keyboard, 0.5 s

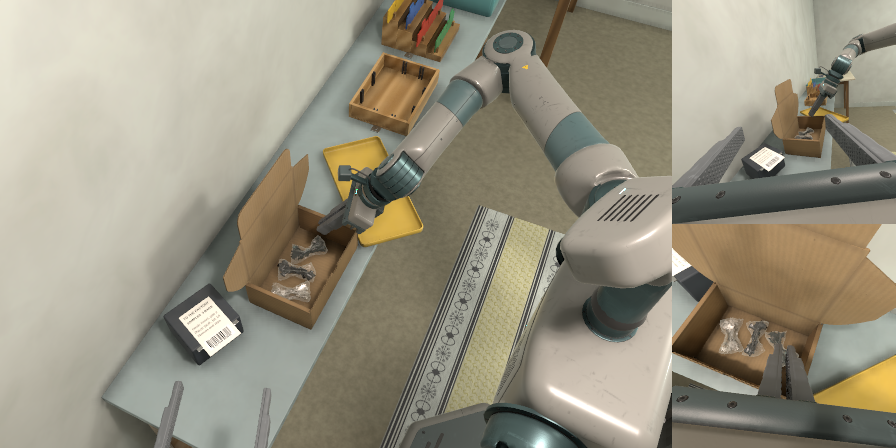R -27 1124 793, -57 82 12, 20 0 98, 7. L -180 951 347, 7 10 99, 100 3 -7, 128. Camera 1242, 0 82 58, 100 0 0

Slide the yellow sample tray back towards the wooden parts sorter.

R> d104 f7 w24 q15 j5 z20
